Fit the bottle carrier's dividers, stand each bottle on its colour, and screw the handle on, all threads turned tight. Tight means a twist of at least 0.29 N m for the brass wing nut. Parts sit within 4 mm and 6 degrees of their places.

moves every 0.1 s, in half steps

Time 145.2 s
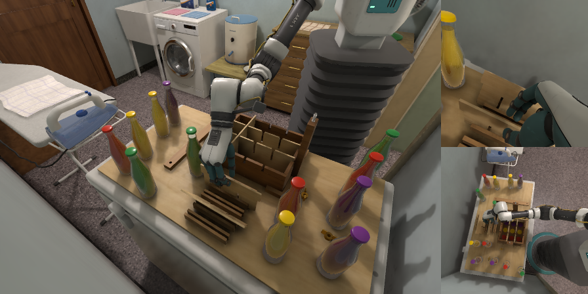C544 R501617341525595484445500416017t515531625i524563625m507563625r490540566l479539559e538585441

R504524503t500506500i500496500m500494500
R503512501
R501506502i500495500m500494500
Rt500505500i500495500m500494500
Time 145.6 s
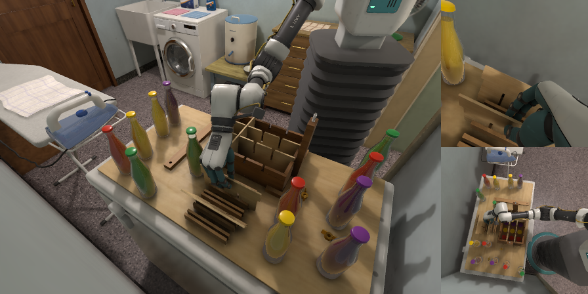C544 R501620341525595484445500416006t515536625i524559625m507557626r490540566l479539559e539585441

Rt500505500i500495500m500494500
Rt500505500i500495500m500494500
Rt500500499i500495500m499499499
Rt500511497i499497499m499494497
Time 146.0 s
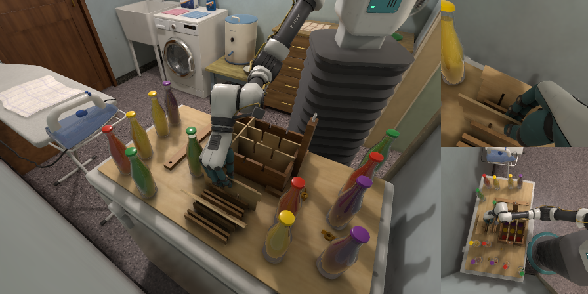C544 R501620341525595484445500416002t515537625i524554626m507554626r490540566l479539559e539585441

Rt503528488i497490495m498487492r500501498l500500498
Rt505542477i496483491m498480488r500500497
Rt507544473i496480489m498478486l501500497
Rt507542474r500500497
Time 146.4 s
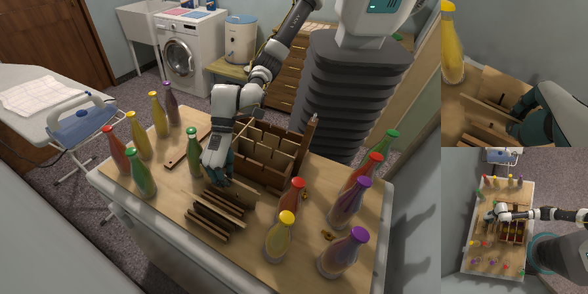C544 R501620341525596484445500416000t514541624i521554625m506554626r491540563l479539557e539585441

Ri499479489m498477486r500500497l501501497
Rt507541475
Rr500500497l500500498
Rt506541475i496480490l500500498
R504488503r500501497l500500498
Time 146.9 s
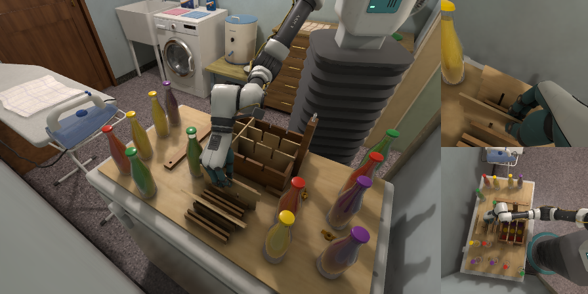C544 R501620341525596484445500416000t515540624i523554625m507554626r491540559l479540554e539585441

R504474503
R503454501500498500500
R503434501502496499500r499501499l500501499
R506422508502486499500
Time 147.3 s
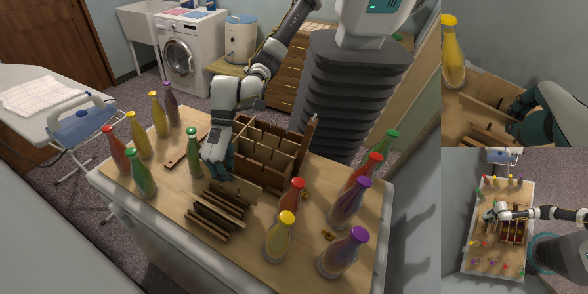C544 R501612341525596484446500416000t516540624i524554625m507554626r491541557l479540552e537584441

R512424516500474500500
R516432525500464500500r500501499l500501499
R520440528500462500500
R522446532500460500500
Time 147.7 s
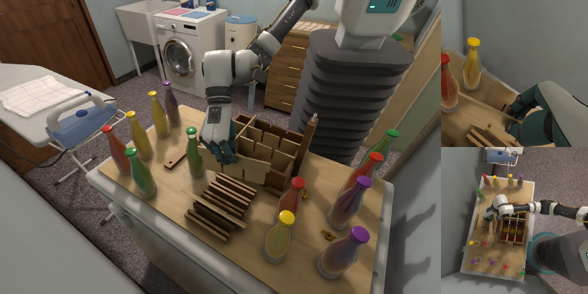C544 R504599346527596490466500406000t516540624i525553625m507554626r490542556l478541551e528578444

R524450533500460500500
R524452537500460500500
R527456538500460500500
R528460540500460500500
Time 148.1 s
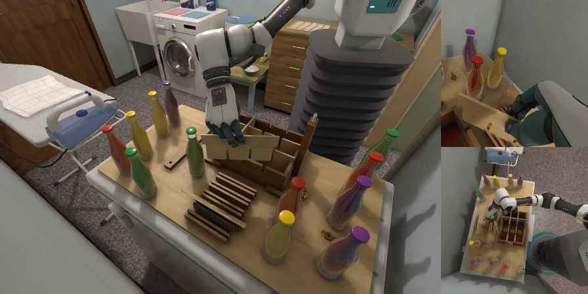C544 R509590353529596498494500400000t516540624i525553625m507554626r490542556l478542551e520572449

R529462544500460500500
R531466547500460500500
R534472548501460502500
R533478546503462501500
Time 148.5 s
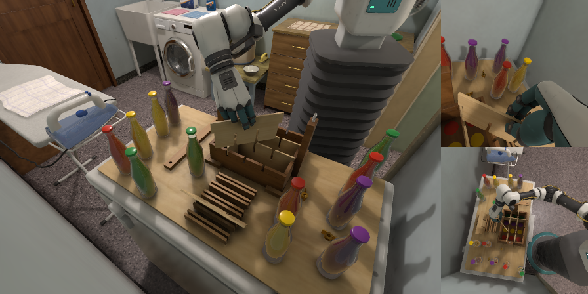C544 R515584363527596506522500402000t516540624i525553625m507554626r490542556l478542551e514565456

R532484545502460499500
R529492539499460498500
R528498536499462498500
R526504532502462499500
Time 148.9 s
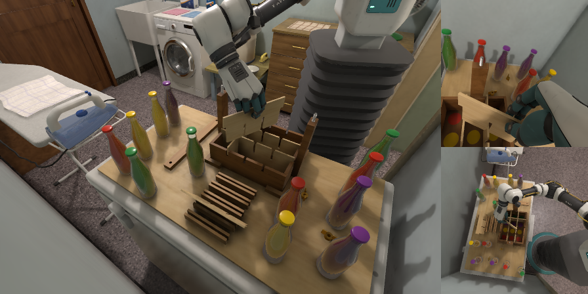C544 R520582371524596514548500412000t516540624i525553625m507554626r490542556l478542551e511561459

R524508528502460499500
R524514524501460497500
R524518524501460497500
R522520523502462499500
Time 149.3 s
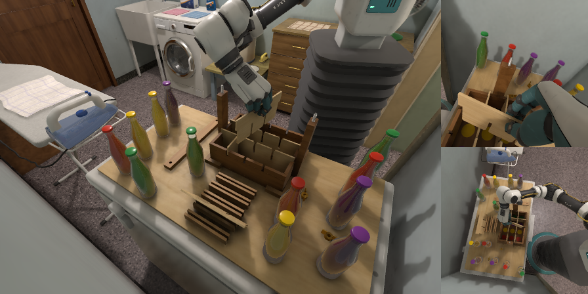C544 R525586377520596521571500429000t516540624i525553625m507554626r490542556l478542551e513564456

R518524520500464500500
R514526516500472500500
R509526509502482499500
R506518504502492499500
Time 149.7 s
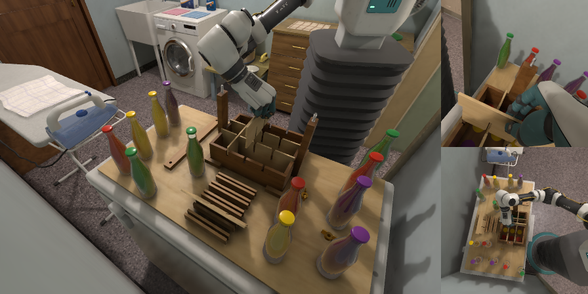C544 R527591380516596525583500445000t516540624i525553625m507554626r490542556l478542551e517568452

R505508502
hold
hold
hold
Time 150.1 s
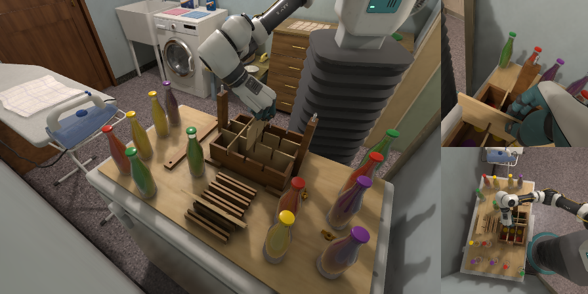C544 R527593380516595525584500446000t516540624i525553625m507554626r490542556l478542551e518569452

R500500500495502498500
R500504500490504498500
hold
R501498502496502500500
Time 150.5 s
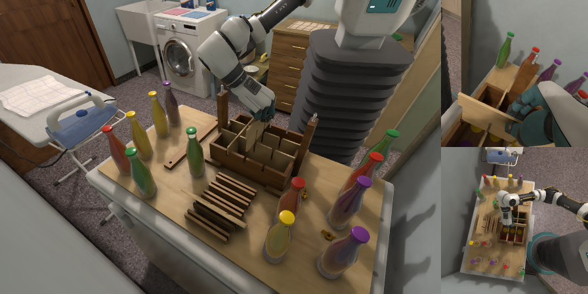C544 R527594380518596521583497444000t516540624i525554625m507554626r490542556l478542551e516568455

Ri494479489r500501500
hold
R504498500
hold
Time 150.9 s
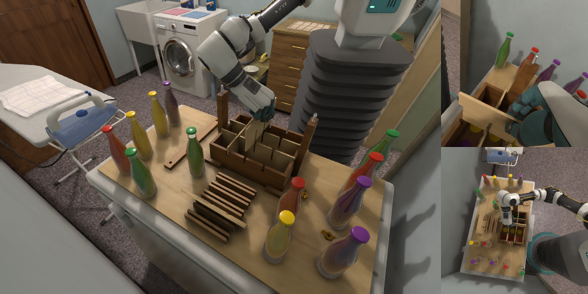C544 R527594380518596520583496444000t516540624i524554625m507553626r490543556l478542551e516568456

hold
R503500501
hold
hold
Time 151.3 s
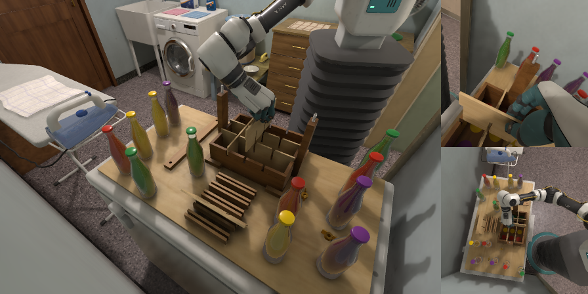C544 R527594380518596520583496444000t515540624i524554625m507553626r490543556l478542551e516568456

hold
R504506500501498497500
R504516500503496496500
R503522501501496497500
R503520501
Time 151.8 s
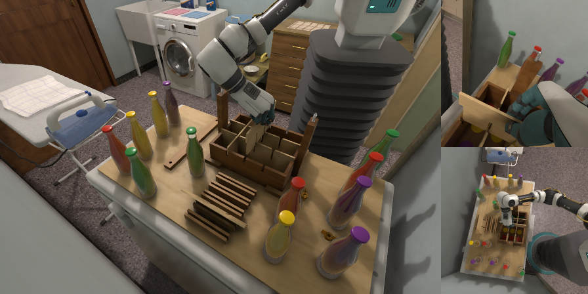C544 R527598380519596521584495446000t516540624i524554625m507553626r490543556l478542551e518570455

R503514501
hold
hold
hold
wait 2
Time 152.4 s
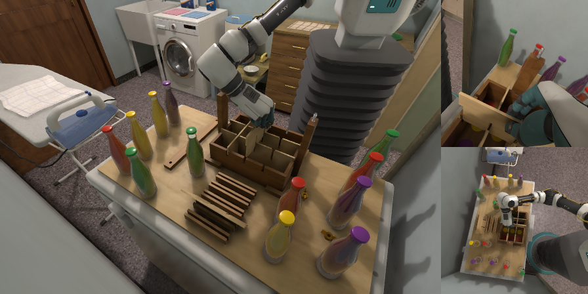C544 R527600380519596521584495446000t516540624i524554625m507553626r490543556l478542551e518571455

R500494500
hold
hold
hold
R503506501
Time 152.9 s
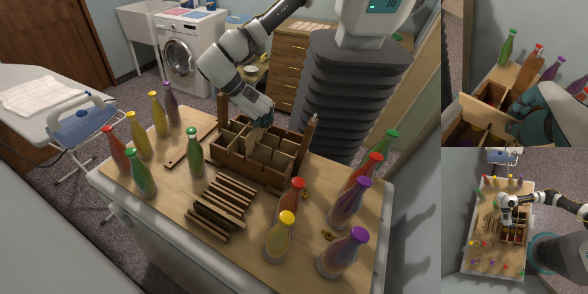C544 R527600380519596521584495446000t516540624i524554625m507553626r490543556l478542551e518571455

R504514503
R504522503
R503522501
R503514501
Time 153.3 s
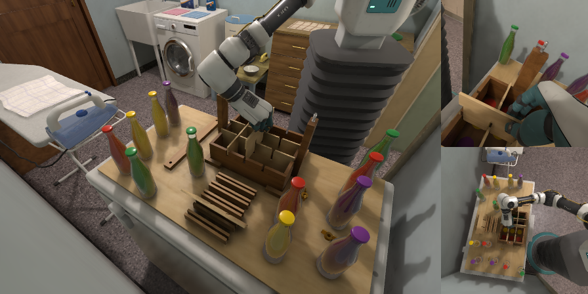C544 R527604380519596521584495446000t516540624i524554625m507553626r490543556l478542551e520572455

hold
R503498501499502503500
hold
R503496501500500500500
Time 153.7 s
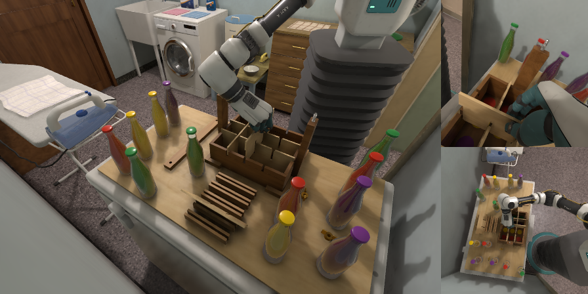C544 R527604380518596520584496445000t515540624i524554625m507553626r490543556l478542551e520573456

R503504501
R500518500502500499500
R498530501t504541476
R497534504
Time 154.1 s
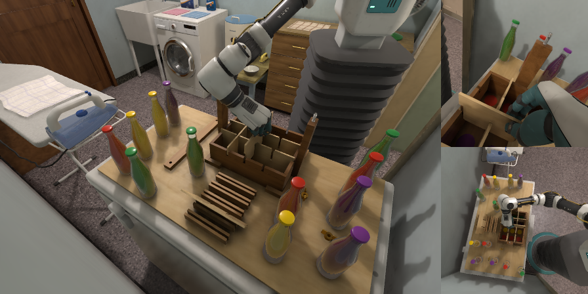C544 R527609380519596521584495445000t515540624i524554625m507553626r490543556l478542551e521574455

R497530504
R499522503
R501514502501500502500
R504506500
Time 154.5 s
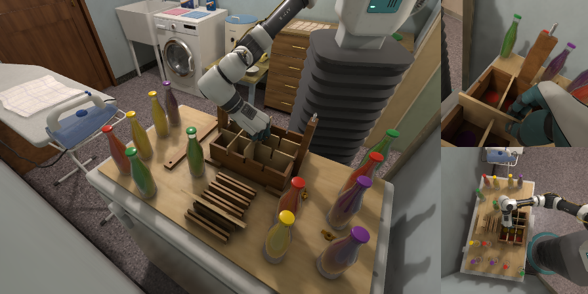C544 R527613380519596521584495445000t515540624i524554625m507553626r490543556l478542551e523576455

R508502498
R511502495
R511502495
R507500497
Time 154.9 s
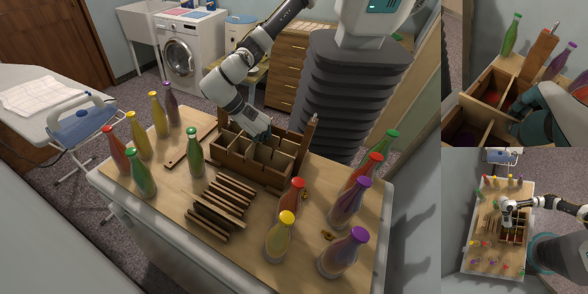C544 R528614380519596522584496445000t515540624i524553625m507553626r490543556l478542551e524577454

R504500498
R501504502
R501504502
R501502502
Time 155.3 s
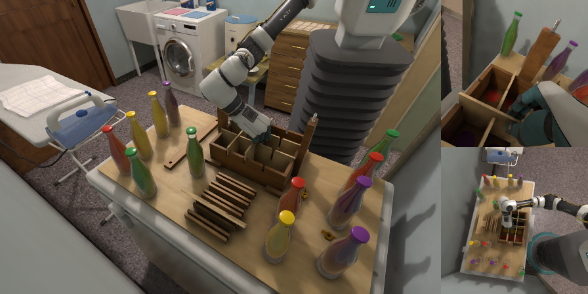C544 R527615380519596521584496445000t515540624i524553625m507553626r490543556l478542551e524577454

R501498502
hold
hold
R501504502
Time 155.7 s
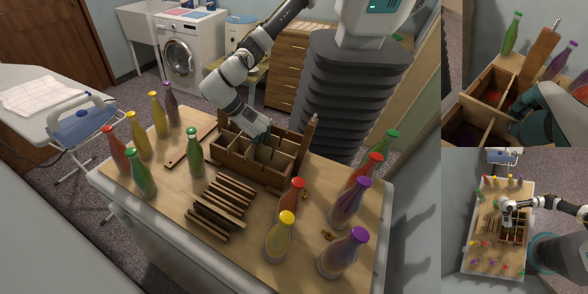C544 R527615380519596521584496445000t515540624i524553625m507553626r490543556l478542551e524577454

R502512504499500503500
R504518503
R503516501
R503510501
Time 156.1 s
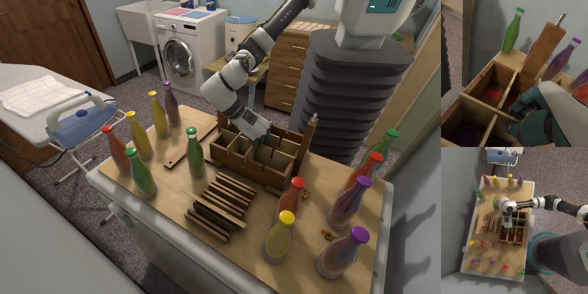C544 R527618380518596521584496445000t515540624i524553625m507553626r490543556l478542551e525578454

hold
hold
R501502502500500500500t503533483i496484492m498483490
R501500502t500512496i499494498m499494497
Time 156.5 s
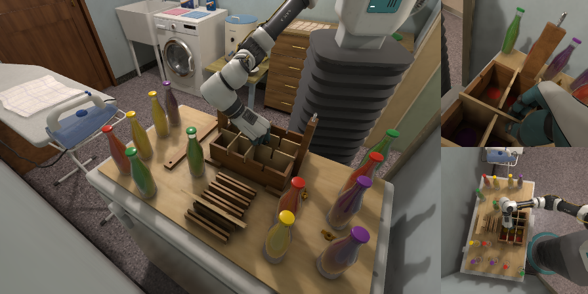C544 R527618380518596521584496445000t515540624i523554625m507553626r490543556l478542551e525578454

Rt500499500i501501500m500501500
R502498499t500497500i502503500m500503500
R502486499t500495500i501505500m500505500
R502470499500502500500t500490499i500511500m500510499r500499502l500498504
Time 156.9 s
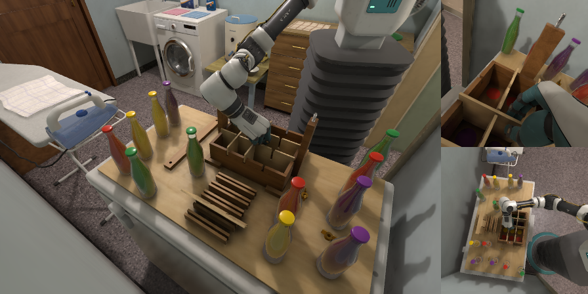C544 R527617380518596521584496445005t515537625i523557625m507556626r490543556l478542551e525578455

R498448496498508501500t500492499i501509500m500508499r500498506l500499503
R496432491498516501500t500496499i500503500m500504499r500499504l501498506
R486428480497526504500t500500501r500499503
R478434466495534504500m500499500r500498503l500500503
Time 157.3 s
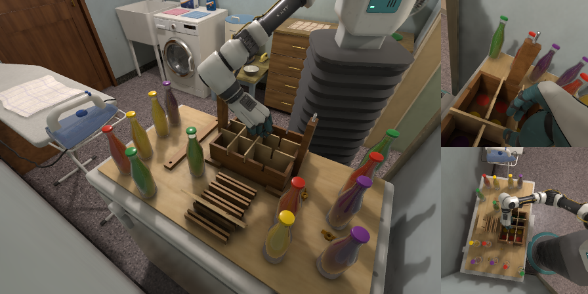C544 R525604377519597517576497435018t515530624i524563625m506563625r490541561l479539557e519572457

R473442457494538507500t500501500r500498504l500500502
R472452455494538507500l500500502
R472464455496538506500
R475472456496538506500r500501501
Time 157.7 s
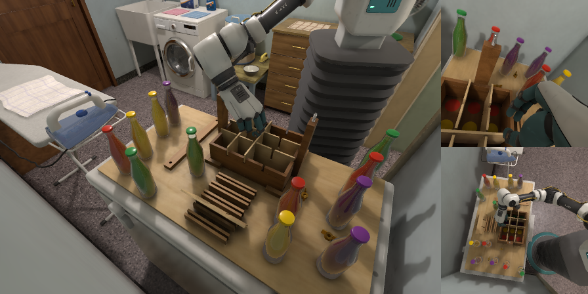C544 R519595368518598509555497417017t515531624i524562625m506563625r490539565l478539559e516569456

R479482459497538508500r500501501
R479486459497538508500
R480490458497538508500
R480492458500538509500
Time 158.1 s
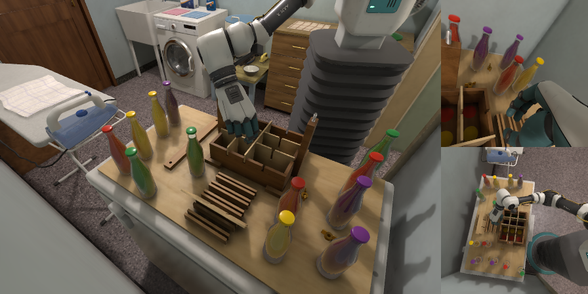C544 R514593360515599503534498406017t515531624i524562625m506563625r490540566l479539559e519571452

R480494458500538509500
R480496458500536509500
R480500458500536509500
R478504457502538508500
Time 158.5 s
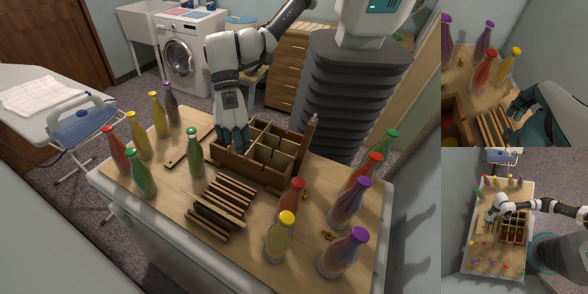C544 R509593350510600500505499400017t515531624i524562625m506563625r490540566l479539559e526576444

R478506457502538508500
R478510457502538508500
R476516458501538506500
R475522456501538506500
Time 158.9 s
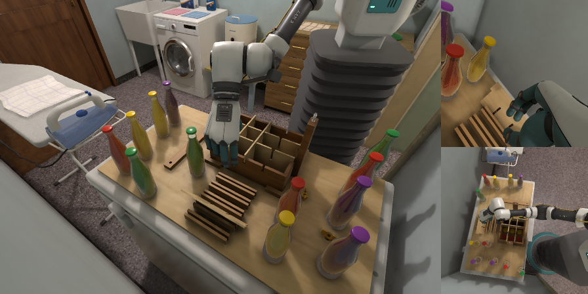C544 R504596342506600499481500402017t515531624i524562625m506563625r490540566l479539559e535579433

R472530455502538508500
R472538455503538507500
R477544460503534505500
R481544469501530506500
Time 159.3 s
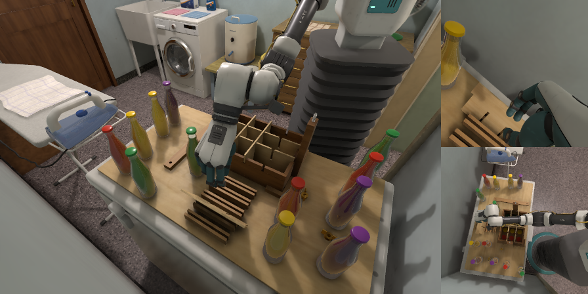C544 R497605332502600500454501411017t515531624i524562625m506563625r490540566l479539559e544577422

R489538481500522504500
R494528492500514504500
R499514498501508502500
hold
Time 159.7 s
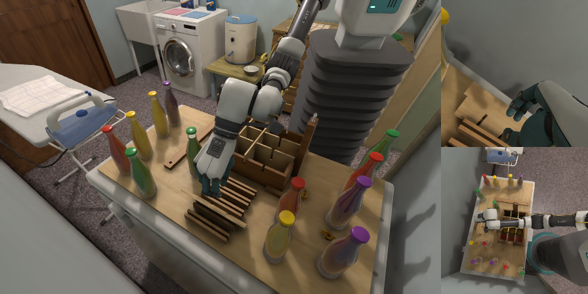C544 R496611329500600501445501416017t515531624i524562625m506563625r490540566l479539559e547577419

hold
hold
R496500491
R487502482498500501500
R478506466
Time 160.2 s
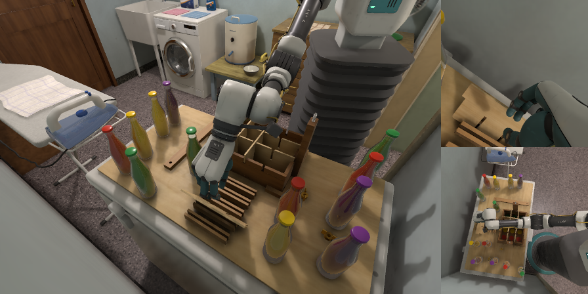C544 R494611327500600500446500416017t515531624i524562625m506563625r490540566l479539559e547575416

R476512463
R485522474
R497532493
R504532505
